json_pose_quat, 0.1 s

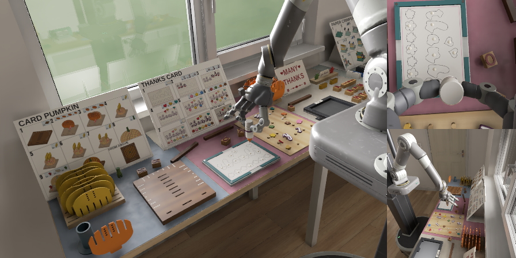R 519 66 101, 1 39 -92, 100 -3 0, 25, tips 0 -27 157, 30 109 170, 0 22 160, -30 109 170. Base. Camera -277 681 701, 78 -37 -51, -48 -87 -10
{"arm": {"position": [0.519, 0.066, 0.101], "rotation": [0.139, -0.704, -0.681, -0.143], "gripper": 0.025, "thumb": [0.000, -0.027, 0.157], "index": [0.030, 0.109, 0.170], "middle": [0.000, 0.022, 0.160], "ring": [-0.030, 0.109, 0.170]}, "base": [0.000, 0.000, 0.000]}

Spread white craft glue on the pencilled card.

{"arm": {"position": [0.526, 0.061, 0.091], "gripper": 0.011, "thumb": [0.000, -0.024, 0.156], "index": [0.030, 0.111, 0.168], "middle": [0.000, 0.016, 0.157], "ring": [-0.030, 0.111, 0.168]}}
